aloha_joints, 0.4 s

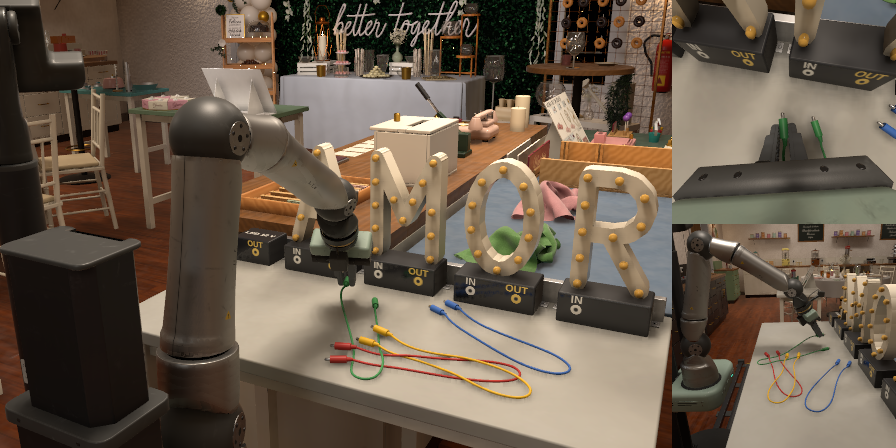R joints -17 6 -16 117 20 30 -30, 544 46 856, 48 15 -86, 29 -96 -1, 12. Torso joints 284. Base. Camera -549 -531 1353, 84 46 -30, 48 -88 -1
[-0.300, 0.096, -0.285, 2.042, 0.346, 0.521, -0.530, 0.11, 0.284, 0.000, 0.000, 0.000]

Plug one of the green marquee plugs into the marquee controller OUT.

[-0.512, 0.151, -0.264, 1.929, 0.030, 0.543, 0.036, 0.00, 0.284, 0.000, 0.000, 0.000]
